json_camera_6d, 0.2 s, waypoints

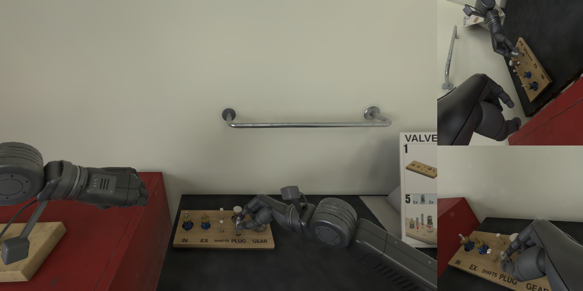R 58 201 528, -76 58 29, -3 -47 88, 0, tips 15 36 125, 16 56 125, 7 45 63, -10 43 56, -22 42 51. L -194 133 459, -2 44 90, -100 5 -5, 9, tips 15 -30 124, 15 -64 126, 7 -44 74, -10 -40 66, -21 -39 60. Base. Head 9 20. Camera 501, -2 -88 -48
{"right": {"position": [0.058, 0.201, 0.528], "rotation": [-0.652, -0.657, -0.377, -0.029, -0.475, 0.880], "gripper": 0.000, "thumb": [0.015, 0.036, 0.125], "index": [0.016, 0.056, 0.125], "middle": [0.007, 0.045, 0.063], "ring": [-0.010, 0.043, 0.056], "little": [-0.022, 0.042, 0.051]}, "left": {"position": [-0.194, 0.133, 0.459], "rotation": [0.063, 0.895, -0.441, -0.998, 0.048, -0.045], "gripper": 0.009, "thumb": [0.015, -0.030, 0.124], "index": [0.015, -0.064, 0.126], "middle": [0.007, -0.044, 0.074], "ring": [-0.010, -0.040, 0.066], "little": [-0.021, -0.039, 0.060]}, "base": [0.000, 0.000, 0.000], "head": [0.148, 0.351]}

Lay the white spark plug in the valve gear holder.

{"right": {"position": [0.058, 0.205, 0.530], "rotation": [-0.660, -0.653, -0.372, -0.030, -0.472, 0.881], "gripper": 0.000, "thumb": [0.016, 0.048, 0.120], "index": [0.018, 0.044, 0.121], "middle": [0.007, 0.045, 0.063], "ring": [-0.011, 0.043, 0.056], "little": [-0.022, 0.042, 0.051]}, "left": {"position": [-0.193, 0.133, 0.459], "rotation": [0.063, 0.895, -0.441, -0.998, 0.047, -0.045], "gripper": 0.009, "thumb": [0.015, -0.030, 0.124], "index": [0.015, -0.065, 0.125], "middle": [0.007, -0.043, 0.074], "ring": [-0.010, -0.040, 0.066], "little": [-0.021, -0.039, 0.060]}, "base": [0.000, 0.000, 0.001], "head": [0.149, 0.352]}
